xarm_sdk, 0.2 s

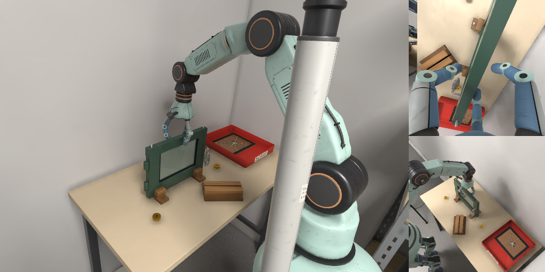R 501 141 982, -5 5 -100, 99 13 -4, 62, tips 0 -39 146, 33 19 147, -34 20 146. Base. Camera -270 519 1450, 75 -48 -46, -48 -87 11
arm.set_servo_cartesian([501.3, 140.5, 982.2, -177.6, -3.4, 97.3])
arm.set_gripper_position(370)
arm.move_thumb(0.0, -39.2, 146.5)
arm.move_index(33.4, 19.3, 146.6)
arm.move_middle(-33.7, 19.9, 146.4)
base.move(0.0, 0.0, 0.0)

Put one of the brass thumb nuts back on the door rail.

arm.set_servo_cartesian([500.6, 140.7, 1008.9, -177.6, -3.4, 97.3])
arm.set_gripper_position(313)
arm.move_thumb(0.0, -34.3, 146.5)
arm.move_index(29.4, 17.3, 146.6)
arm.move_middle(-29.8, 17.0, 146.4)
